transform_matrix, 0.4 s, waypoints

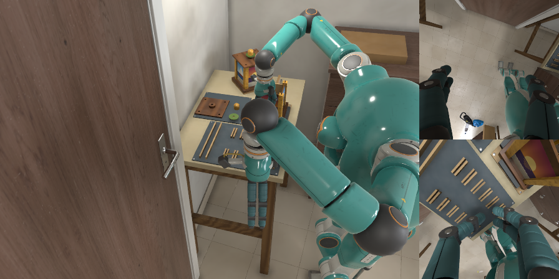R 342 -314 165, -4 -6 -100, -79 -61 7, 12, tips 0 -15 145, 12 14 146, -12 14 146. L 399 351 417, 0 -1 -100, 0 -100 1, 126, tips 0 75 145, 12 -74 147, -12 -74 147. Base. Camera 430 937 1111, 9 -74 -66, -100 -7 -5
right matrix: 0.613 -0.789 -0.043 0.342 -0.790 -0.611 -0.057 -0.314 0.019 0.069 -0.997 0.165; gripper: 0.012; thumb: 0.000 -0.015 0.145; index: 0.012 0.014 0.146; middle: -0.012 0.014 0.146
left matrix: 1.000 0.001 0.003 0.399 0.001 -1.000 -0.006 0.351 0.003 0.006 -1.000 0.417; gripper: 0.126; thumb: 0.000 0.075 0.145; index: 0.012 -0.074 0.147; middle: -0.012 -0.074 0.147
base: 0.000 0.000 0.000

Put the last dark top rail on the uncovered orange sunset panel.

right matrix: 0.051 -0.997 -0.052 0.344 -0.999 -0.051 -0.010 -0.231 0.007 0.053 -0.999 0.108
left matrix: 1.000 0.000 0.000 0.398 0.000 -1.000 0.000 0.351 0.000 0.000 -1.000 0.417
